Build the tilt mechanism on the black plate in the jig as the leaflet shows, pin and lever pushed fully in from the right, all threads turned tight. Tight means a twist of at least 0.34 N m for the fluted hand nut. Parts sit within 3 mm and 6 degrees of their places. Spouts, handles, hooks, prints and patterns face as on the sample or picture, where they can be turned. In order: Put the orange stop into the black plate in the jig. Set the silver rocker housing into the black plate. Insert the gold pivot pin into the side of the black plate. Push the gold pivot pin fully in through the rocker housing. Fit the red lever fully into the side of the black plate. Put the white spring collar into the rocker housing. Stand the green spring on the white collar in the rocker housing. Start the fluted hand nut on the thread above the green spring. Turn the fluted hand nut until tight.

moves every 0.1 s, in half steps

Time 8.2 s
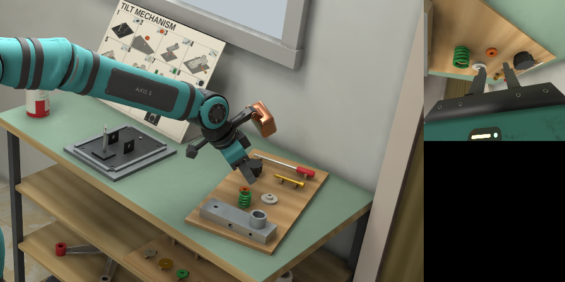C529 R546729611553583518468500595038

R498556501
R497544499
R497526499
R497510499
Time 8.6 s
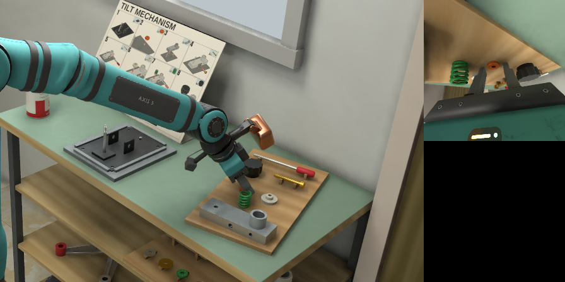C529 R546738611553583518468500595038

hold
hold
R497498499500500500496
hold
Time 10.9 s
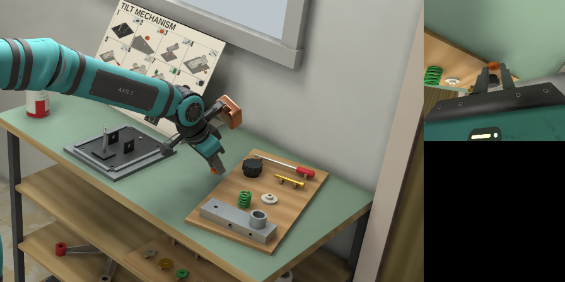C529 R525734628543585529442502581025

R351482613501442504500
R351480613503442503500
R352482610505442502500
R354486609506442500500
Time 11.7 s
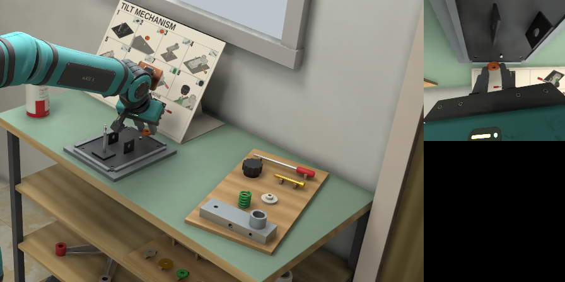C529 R479732663518583552405501533025

R476512516
R493506503502498499500
hold
R499498498
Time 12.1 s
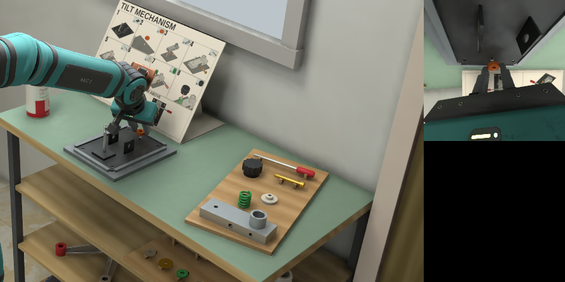C529 R476734665517583554404501529025

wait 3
R499498498
R499500498499500503500
R501508497
R501514497
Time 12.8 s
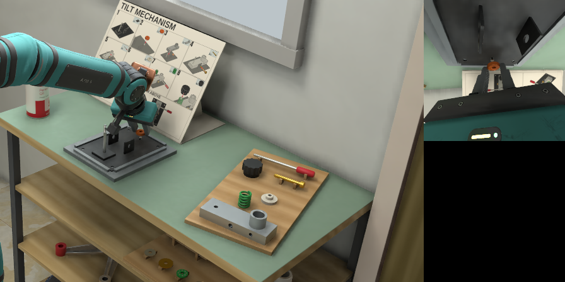C529 R476734665516583553404500529025

R501518497
R499518498
R499514498
hold
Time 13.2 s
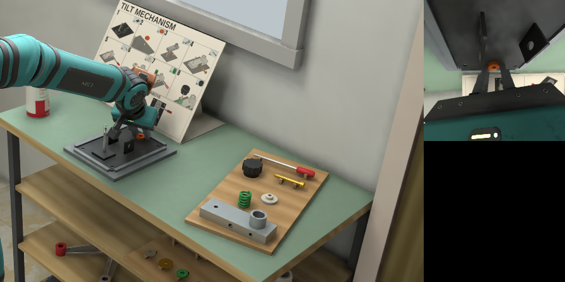C529 R476737665516583553404500529025

R499502498
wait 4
R499500498
hold
hold
R499500498500500500511
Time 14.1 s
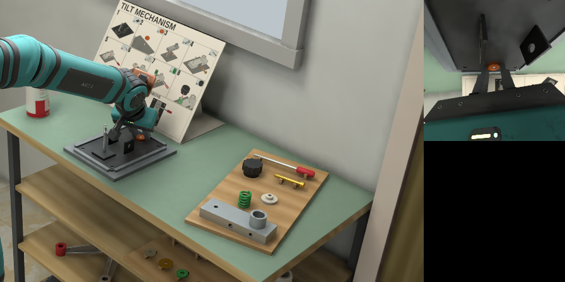C529 R476738665516583553404500529026

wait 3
R499498498
R500494500
R502488495
R506480489
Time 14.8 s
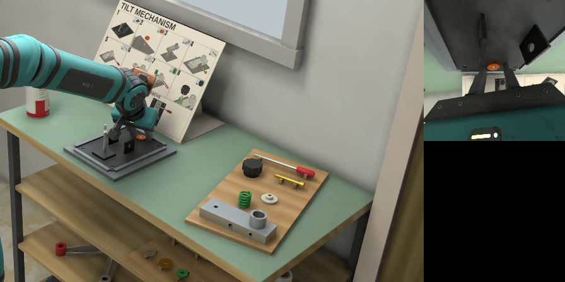C529 R477737665516583553404500529036

R522472468500504500500
R546470441498510501500
R570470410498514501500
R588470386498518501500
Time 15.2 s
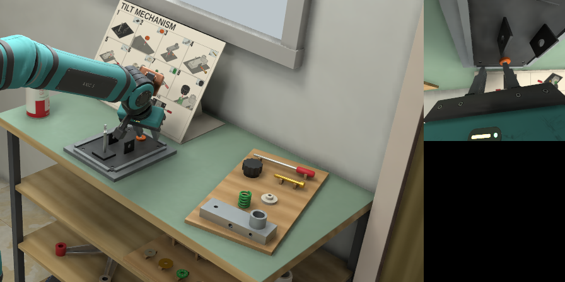C529 R483733657518583552406499533036

R598472371498520501507
R604474365498522501500
R605480362497522499507
R607482361497522499500
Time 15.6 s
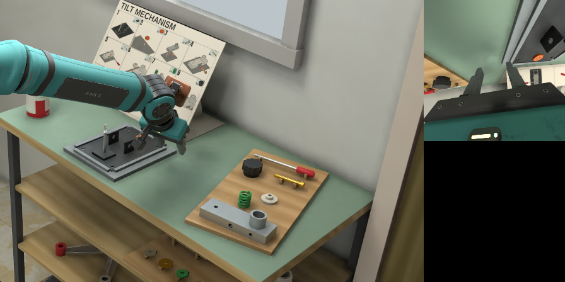C529 R500729634523584549410499544050

R607482361497522499500
R607482361497522499500
R607482361497524499500
R607482361497524499500
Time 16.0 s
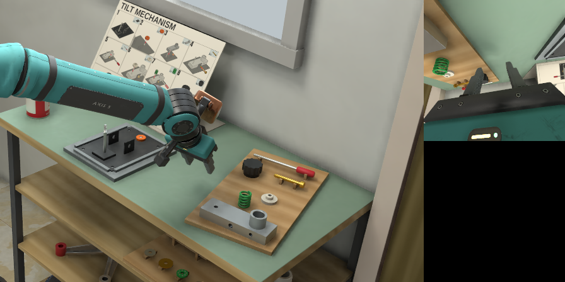C529 R519726611529584546416499555050

R607480361499524498500
R607478361499522498500
R604474365499522498500
R601474368499520498500
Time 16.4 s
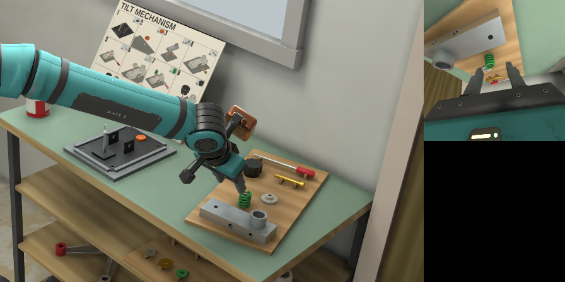C529 R537722587535584542424499565050

R586480386499518498500
R566494412499514498500
R543506444499510498500
R521510470
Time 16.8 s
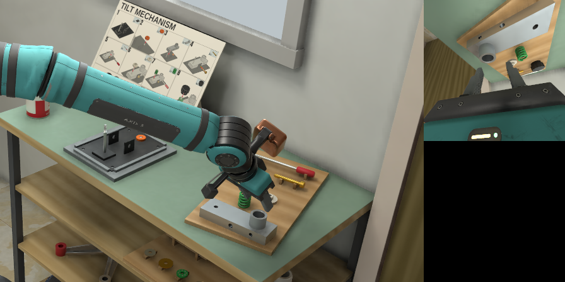C529 R549721572538584539430499571050

R506508489
hold
hold
hold
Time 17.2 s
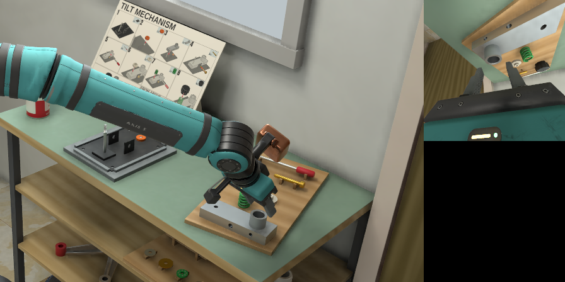C529 R551722569539584538431499573050

hold
hold
R496498501
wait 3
R497500499
R496504500499500498500
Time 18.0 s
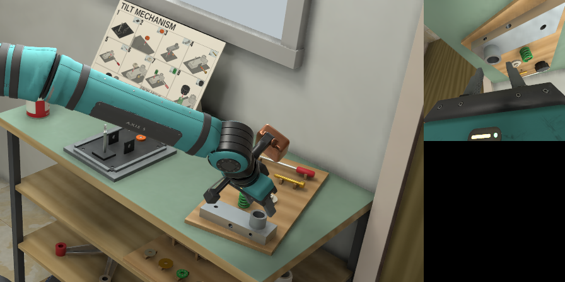C529 R551722569540584538431499573050

R496518500
R496530500
R496540500
R497540499
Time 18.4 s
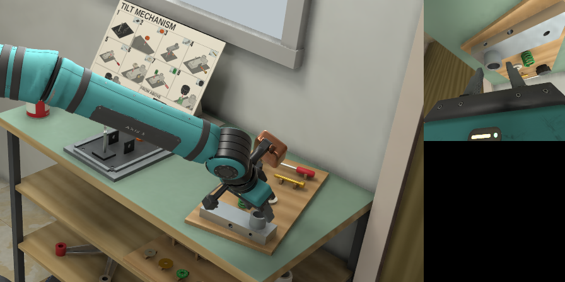C529 R550727569540583538431500573050

R497530499
R497518499
hold
hold
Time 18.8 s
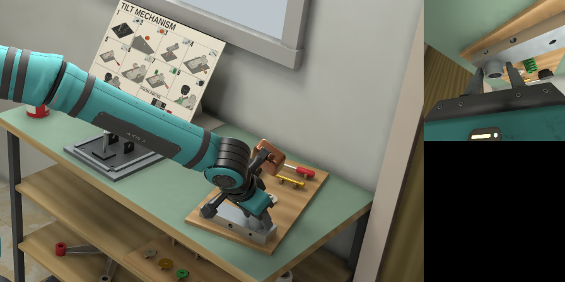C529 R550732569540583538431500573050

R498498501
R498498501499502498460
R498498501499502498460
R497498499500500500464
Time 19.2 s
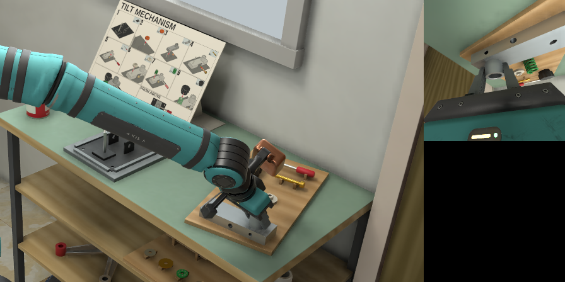C529 R550732570541583537432500573036

hold
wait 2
R498492501
R496486501
R489468511500496500500
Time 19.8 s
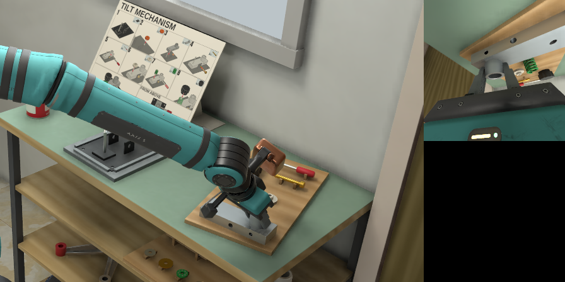C529 R550731570541584537431501573036

R476450522498490501500
R454434548494480502500
R432426572491468504500
R412426597490458506500
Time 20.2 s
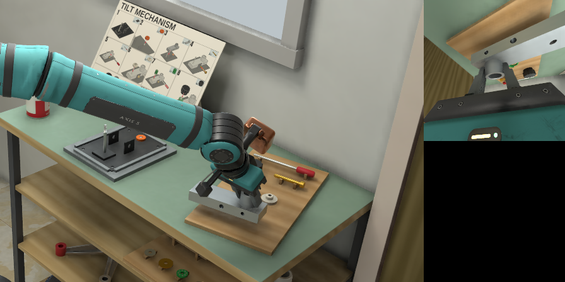C529 R542721579535586538422503563036

R400430612488452507500
R393440622490448508500
R390448625492444507500
R386454626495442509500
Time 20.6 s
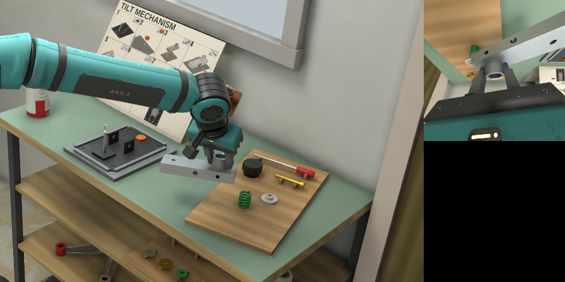C529 R525712599519589540407504536036

R386462626497442508500
R385466629501442508500
R385472629503440507500
R385474629506440509500
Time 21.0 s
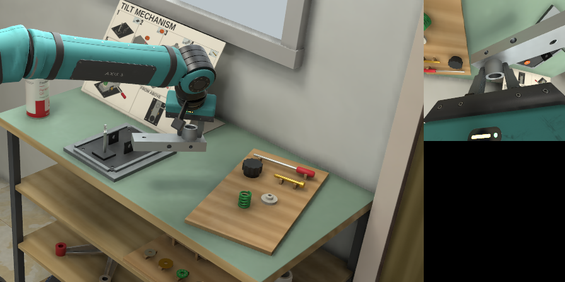C529 R505707621502590543400501502036

R386476631507440506500
R386476631509442507500
R385474629511442506500
R389470623514444507500
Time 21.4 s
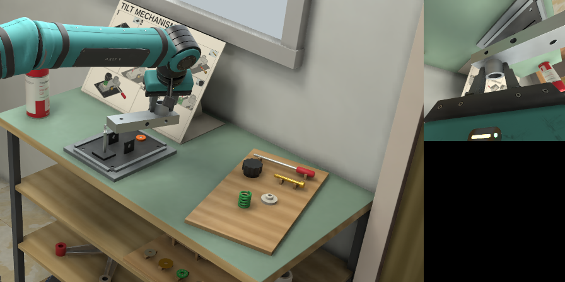C529 R489704641487589545404500472036

R395472615516448507500
R418480592515458505500
R440490565510470505500
R467498537506482504500
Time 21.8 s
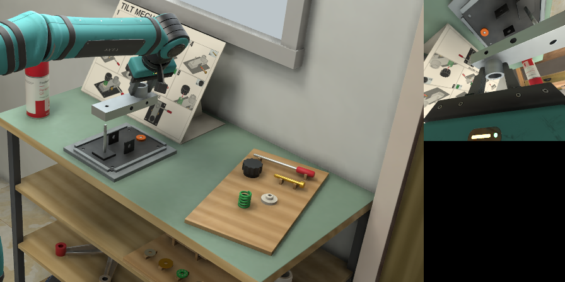C529 R473701660472584546416501446036

R484500515
hold
hold
R499496498
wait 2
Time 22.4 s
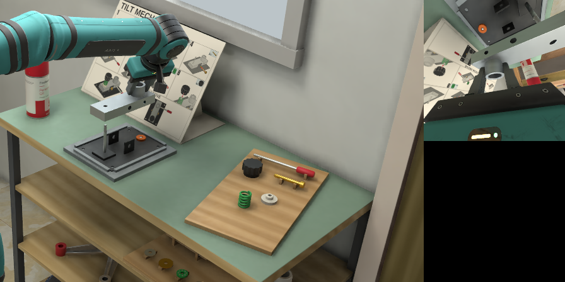C529 R472702661470584546417501445036

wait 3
R500496496
hold
hold
R499494498
hold
R499494498499500503500
R499496498
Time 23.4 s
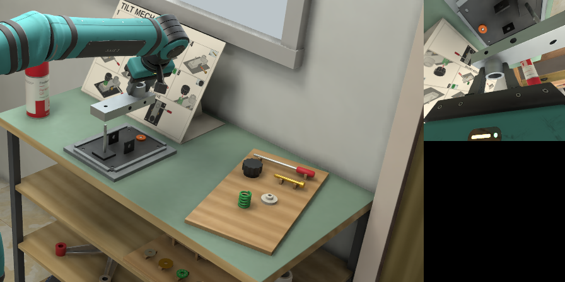C529 R472702661470584546417500445036

R499500498
R499506498
R497514499
R497522499
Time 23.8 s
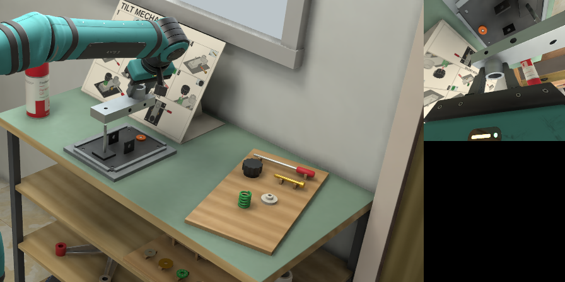C529 R472704661470583546417500445036

R499526498
R499526498497500503500
R499524498
R499520498
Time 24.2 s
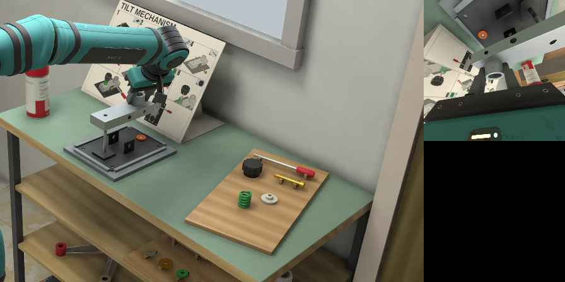C529 R472709661469584545417499445036

R499522496
R499530496
R499546496
R499558498
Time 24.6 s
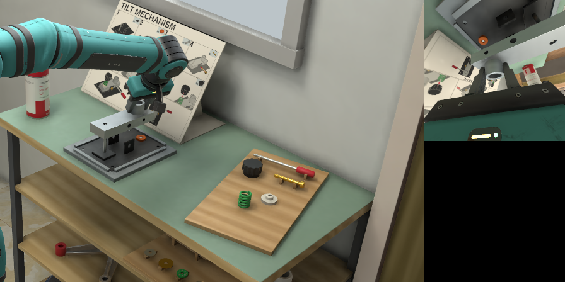C529 R472716661469584545417499445036

R499562498
R499560496
R499552496
R499536496
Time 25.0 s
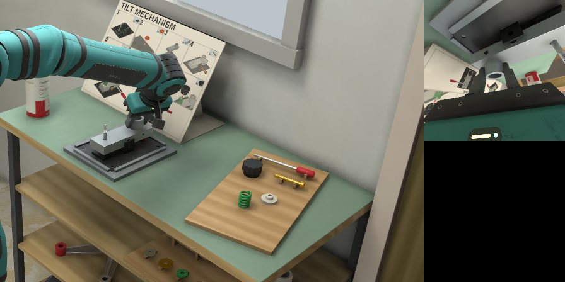C529 R472727661469584545417499445036

R499518498
R499504498
hold
hold
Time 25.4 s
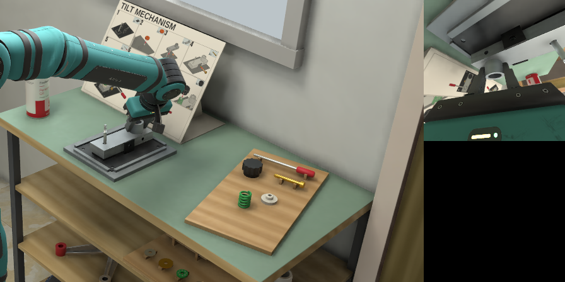C529 R472729661469584545417499445036

R499498498499500498511
hold
hold
hold
R497496499
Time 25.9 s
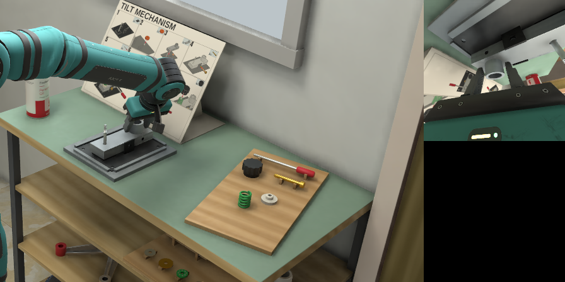C529 R472729661470584545417500445047

R497490499
R503478497501502502500
R510462492499508503500
R531458481494522507500
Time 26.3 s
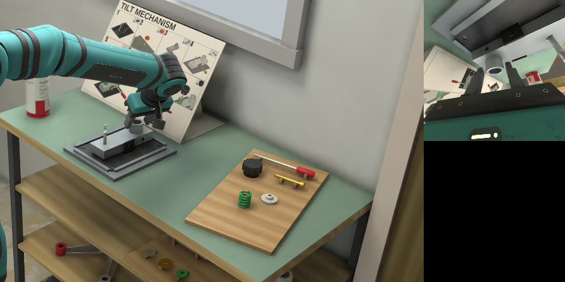C529 R473725660470584546415499447047

R561462465485540512500
R598476448479562517500
R627490435476580522500
R642498429475592525492
